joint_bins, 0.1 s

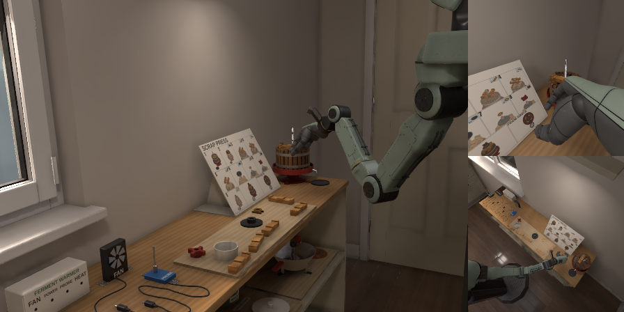R joints 19 31 107 16 -88 42, 750 -121 995, 42 50 -76, 76 -65 0, 23, tips 20 26 148, 20 86 150, 8 52 89, -13 48 79. Torso joints 543. Camera -533 1279 1408, 75 -63 -22, -65 -76 -4

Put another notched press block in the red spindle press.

127 124 132 138 124 120 51 128 128 128 128 128 128 128 128 128 128 128 128 128
